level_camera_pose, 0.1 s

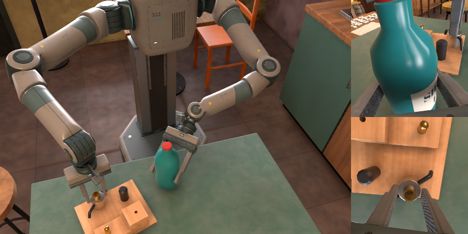R -262 929 547, 0 100 0, -88 0 -47, 46. L -32 929 631, -43 43 -79, -88 0 47, 87. Camera 998, 0 71 70, 100 -1 0
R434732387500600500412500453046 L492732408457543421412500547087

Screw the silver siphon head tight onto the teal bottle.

R434732387500600499412500453017 L492732408457543421412500547078
